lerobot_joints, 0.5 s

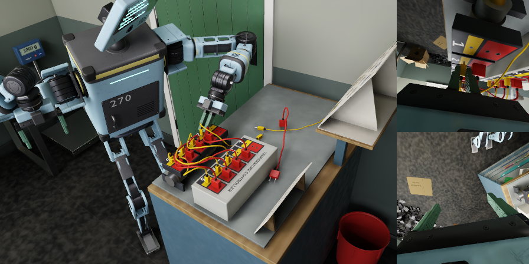R joints 138 77 -80 124 -63 115 -126, 321 -367 310, 0 0 -100, 0 100 0, 110. L joints 98 72 -85 133 92 -43 -14, 405 166 132, 24 -67 -70, 94 33 0, 14. Torso joints 448. Base. Camera 1362 -342 936, -71 36 -60, 52 85 -11
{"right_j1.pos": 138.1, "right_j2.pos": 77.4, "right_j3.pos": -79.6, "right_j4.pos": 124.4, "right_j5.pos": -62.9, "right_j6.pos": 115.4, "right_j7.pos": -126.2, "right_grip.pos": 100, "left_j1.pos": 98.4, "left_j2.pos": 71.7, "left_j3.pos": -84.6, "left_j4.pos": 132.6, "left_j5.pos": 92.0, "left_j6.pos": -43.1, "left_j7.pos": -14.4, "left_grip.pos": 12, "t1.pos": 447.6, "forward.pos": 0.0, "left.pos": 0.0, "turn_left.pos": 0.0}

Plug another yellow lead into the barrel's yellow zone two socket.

{"right_j1.pos": 138.1, "right_j2.pos": 77.3, "right_j3.pos": -79.6, "right_j4.pos": 124.3, "right_j5.pos": -62.9, "right_j6.pos": 115.4, "right_j7.pos": -126.2, "right_grip.pos": 100, "left_j1.pos": 97.7, "left_j2.pos": 71.3, "left_j3.pos": -85.1, "left_j4.pos": 132.4, "left_j5.pos": 90.4, "left_j6.pos": -42.8, "left_j7.pos": -13.6, "left_grip.pos": 0, "t1.pos": 447.4, "forward.pos": 0.2, "left.pos": 0.0, "turn_left.pos": 0.0}
